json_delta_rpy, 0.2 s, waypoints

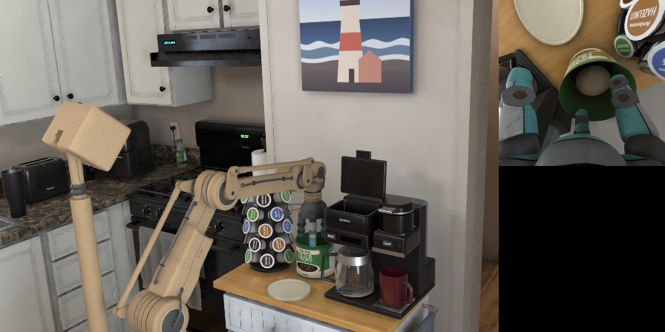R 701 -55 1034, 0 0 -100, 88 47 0, 96, tips 0 -82 119, 48 28 128, -33 19 128. Camera -832 -1015 1737, 76 60 -25, 61 -79 -6

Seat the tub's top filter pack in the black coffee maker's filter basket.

{"arm": {"grip": 0.70, "thumb": {"thumb_x": 0.0, "thumb_y": 0.6, "thumb_z": 0.4}, "index": {"index_x": -3.0, "index_y": -2.0, "index_z": 1.0}, "middle": {"middle_x": 3.0, "middle_y": -2.0, "middle_z": 0.0}}}
